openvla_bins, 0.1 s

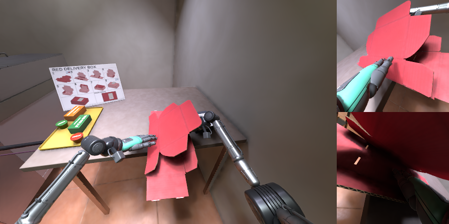R 71 161 644, -16 79 60, -96 -27 9, 29, tips 56 104 74, 27 142 97, 3 154 101, -17 145 97, -40 123 85. L -117 202 514, 27 80 54, -55 58 -60, 29, tips 56 -104 74, 26 -143 98, 4 -154 101, -18 -145 98, -40 -123 85. Base. Head -10 26. Camera 1286, 3 -83 -56

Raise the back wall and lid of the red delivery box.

128 128 128 128 128 128 38 128 128 128 128 128 129 129 128 128 128 128 128 128 128 128 129 129 129 128 128 128 73 128 128 128 128 127 127 128 128 128 128 128 128 128 128 128 128 128 128 128 128
